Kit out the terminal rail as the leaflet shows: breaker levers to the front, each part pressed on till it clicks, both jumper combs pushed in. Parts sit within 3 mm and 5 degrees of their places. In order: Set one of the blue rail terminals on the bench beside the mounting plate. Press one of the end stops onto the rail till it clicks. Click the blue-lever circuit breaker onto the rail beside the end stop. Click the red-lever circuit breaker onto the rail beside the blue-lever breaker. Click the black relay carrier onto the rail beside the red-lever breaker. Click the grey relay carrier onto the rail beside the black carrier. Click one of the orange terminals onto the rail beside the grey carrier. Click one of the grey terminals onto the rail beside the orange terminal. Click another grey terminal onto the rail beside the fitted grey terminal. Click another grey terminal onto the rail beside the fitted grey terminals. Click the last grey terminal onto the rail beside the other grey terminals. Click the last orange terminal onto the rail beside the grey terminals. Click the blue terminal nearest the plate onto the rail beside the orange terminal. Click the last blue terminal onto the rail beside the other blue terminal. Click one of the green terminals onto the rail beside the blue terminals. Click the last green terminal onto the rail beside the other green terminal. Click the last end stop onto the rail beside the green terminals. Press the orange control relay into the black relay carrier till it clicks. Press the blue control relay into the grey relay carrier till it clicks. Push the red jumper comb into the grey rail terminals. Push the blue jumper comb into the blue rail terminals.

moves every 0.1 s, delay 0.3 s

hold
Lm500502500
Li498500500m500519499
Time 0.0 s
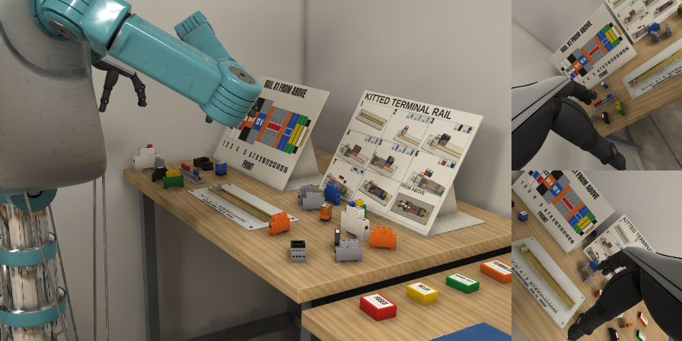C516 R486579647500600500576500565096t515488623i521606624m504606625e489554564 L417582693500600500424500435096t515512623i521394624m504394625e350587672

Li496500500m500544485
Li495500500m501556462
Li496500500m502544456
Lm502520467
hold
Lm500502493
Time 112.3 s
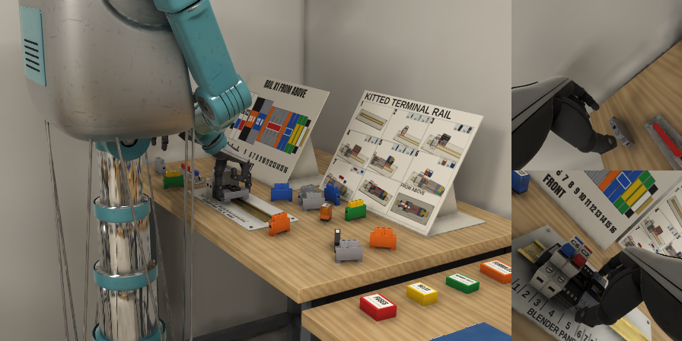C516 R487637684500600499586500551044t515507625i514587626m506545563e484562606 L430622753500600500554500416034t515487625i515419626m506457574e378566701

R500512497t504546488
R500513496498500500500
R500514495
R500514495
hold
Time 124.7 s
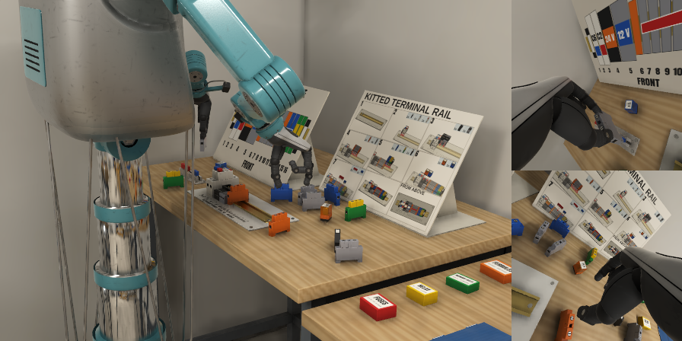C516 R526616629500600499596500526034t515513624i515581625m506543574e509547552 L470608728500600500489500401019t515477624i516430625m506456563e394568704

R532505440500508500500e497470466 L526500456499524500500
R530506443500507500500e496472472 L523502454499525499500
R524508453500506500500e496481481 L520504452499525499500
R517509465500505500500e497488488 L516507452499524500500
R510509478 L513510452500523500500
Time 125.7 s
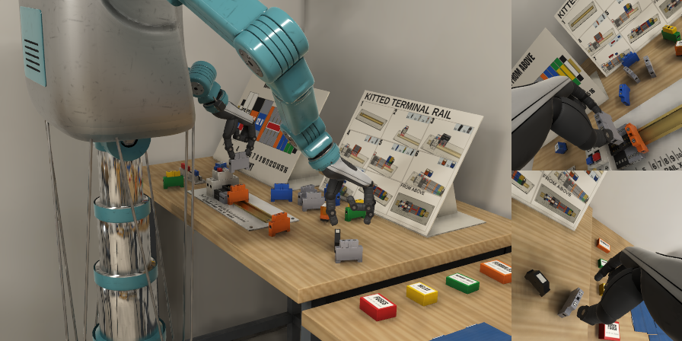C516 R550622586500600500600500508034t515513624i515581625m506543574e507528529 L492614678500600501415500447019t515477624i516430625m506456563e405570698

L500506499
hold
hold
hold
L501507500501499500500
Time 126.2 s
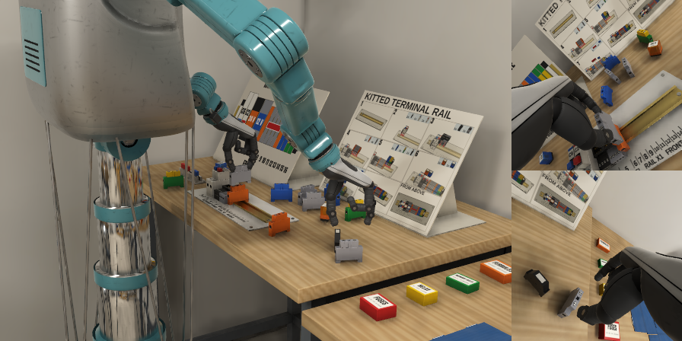C516 R550622586500600500600500508034t515513624i515581625m506543574e507528529 L492618675500600500413500450019t515477624i516430625m506456563e406570698

L502516499502499501500
R500501500 L501522498502499501500
L501523499
L499518501
L498511503
L499508502
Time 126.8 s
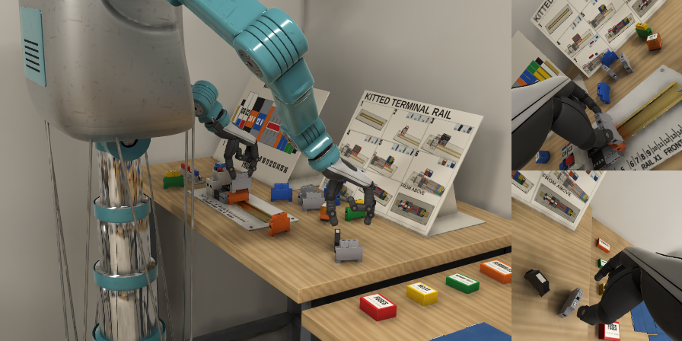C516 R550622586500600500600500508034t515513624i515581625m506543574e507529530 L493625675499600502414500449019t515477624i516430625m506456563e407570695

L500508501
L499509501
L498509502
L497509502500500501500
L496511503
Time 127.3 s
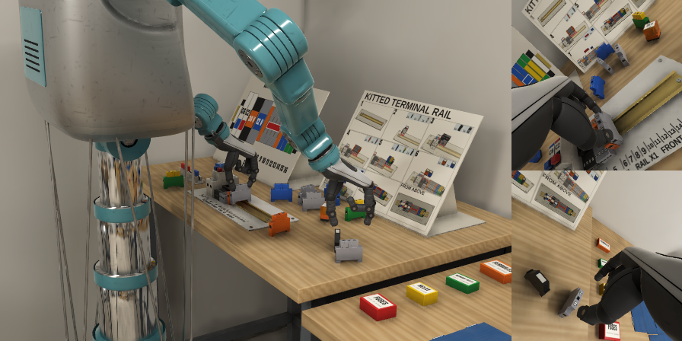C516 R550622586500600500600500508034t515513624i515581625m506543574e507529530 L492631676499600502414500449019t515477624i516430625m506456563e406570695

L495512503
L494514503
L494515503
L494515504501499503500
hold
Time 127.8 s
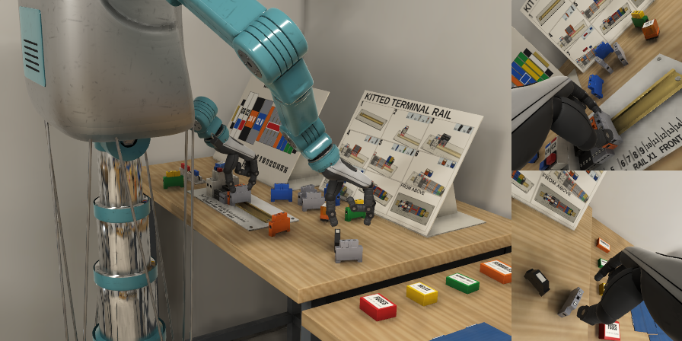C516 R549622586500600500600500508034t515513624i515581625m506543574e507529530 L492632676500600502414501449019t515477624i516430625m506456563e406570695

L494516503
hold
hold
R501505501t500501500i500499500 L497508502t501489498i501510498
R501512501500500501500t500507500i500493500 L500502501t500501500i500501500
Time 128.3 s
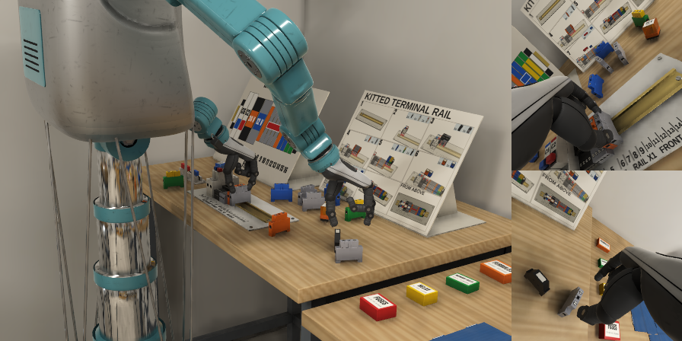C516 R549622586500600500600500508034t515513624i515581625m506543574e507529530 L492632676500600502414501449019t515478624i516431625m506456563e406570695

R500516501t500503500i500498500 L501501500500500502500i500499500e505499502
R500518501t500505500i500495500 L501500500t500501500i500498500
R500517500t500499500i500501500 Lt500501500i500498500
R500514500t500501500i500497500 L500499500t500502500i500497500
R500508500t500503500i500495500 L500498500t500507500i500492500m500501504
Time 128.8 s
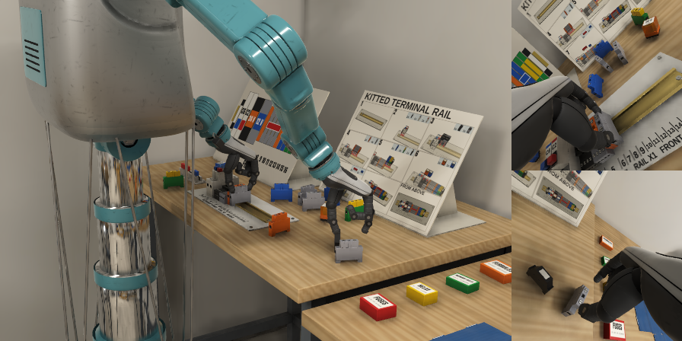C516 R549630587499600500600501508028t515517624i515577625m506543574e506533532 L492632676497600502414499449023t515480624i516429625m506456563e408570695

R500504500 Lm500500506
Rt500504500i500495500 Lm500500506
Rt500504500i500495500 L500500500t500502501m500500506
Ri500495500 Lm500500505
Ri501495499 Li499499501m500500504
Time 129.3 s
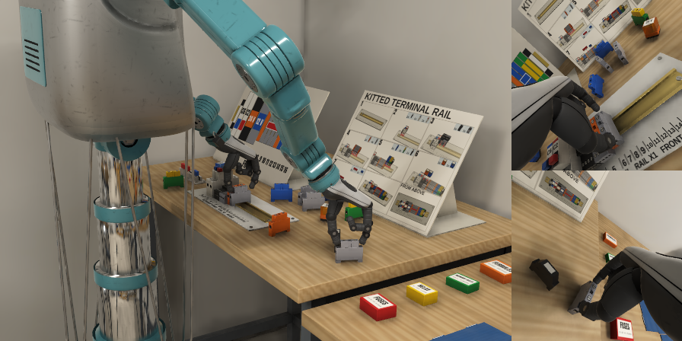C516 R549633587500600500600500508023t515520624i515572625m506543574e506535534 L492631676497600502414499449033t515487624i516421625m506456568e408570695

Rt501512498i502487497m500500498 L500498500
Rt502520495i503480494m500500497 L500490500
R500499500t502522495i503480494m500500497 L500481502i500499500m500500501
R500489500t502523494i503478493m500500497 L500469510
R499478502m500500497 L500461522
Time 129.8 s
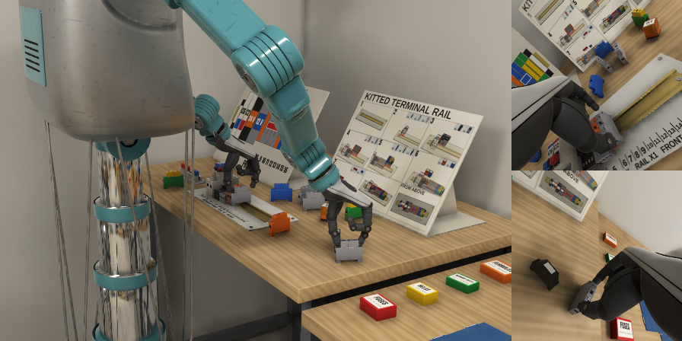C516 R550633587500600500600500508020t516522624i516569625m507543572e506535534 L492628676497600502414499449034t515487625i515420626m506456574e407570695

R493470514500498500500i502478493m500500497 L501463537500500499500
R487467529500496500500m500500497 L501470549499501499500e494490537
R479471543500494500500 L500480557e493487541
R473479553500493500500m500500497 L501488560499501499500e491485539
R470486557500492500500e507522527 L501496559e490485534
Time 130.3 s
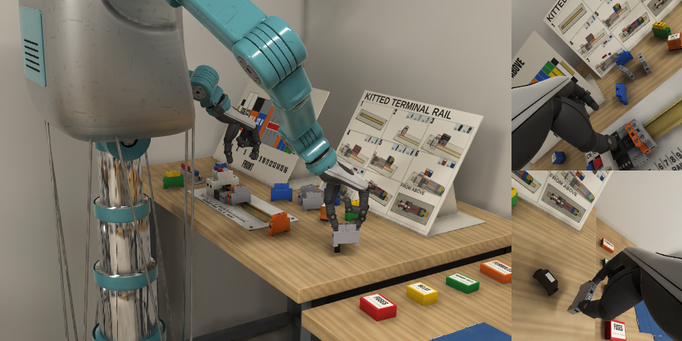C516 R546619595500600500599500512019t516522624i516569625m507543567e507531531 L493610694498600501414499450035t515487625i515419626m506456574e405568707

R468490558500492500500e506526533 L501502555e491485528
R466493558500492500500m500501498e503528538 L500508543500500499500e493489520
R464495557500492500500e500528541 L500511529
R464496556500492500500e497527544 L500511516
R463498555500492500500e494525547 L500508507500500500500
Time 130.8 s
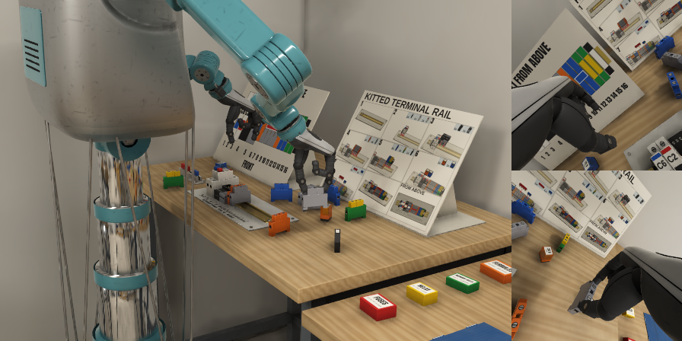C516 R530613623500600500597500525019t516522624i516569625m507543564e510543546 L493610720500600500413500450035t515487625i515419626m506456574e400560724

R462500554500491500500e491523548 L500505502
R460502553500491500500e488520549
R460504552501492500500e485517550
R461506549501493500500e482514547
R467508539500494500500e483510538
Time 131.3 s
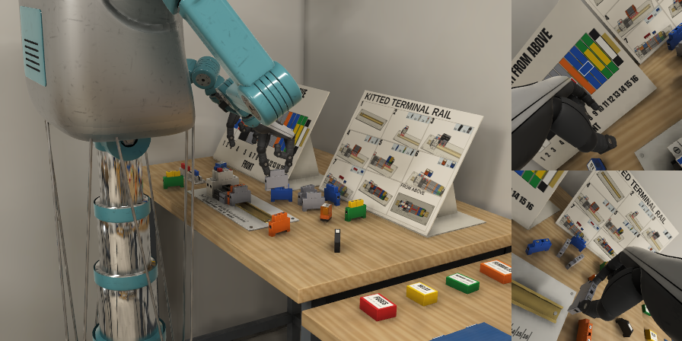C516 R507612656500600500591500542020t516522624i516569625m507544563e506556572 L493614725500600500413500450035t515487625i515419626m506456574e400559725

R475509528500495500500e486506528
R486508517
R493507508501499501500
R497504503
hold
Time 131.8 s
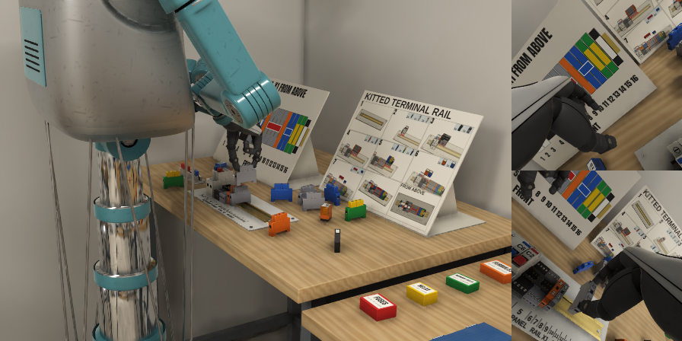C516 R494616672501600500587500549020t516522624i516569625m507544563e498561591 L493614725500600500413500450035t515487625i515419626m506456574e400559725

hold
hold
R500508501499500499500
R500516502
R500521502
R500522501
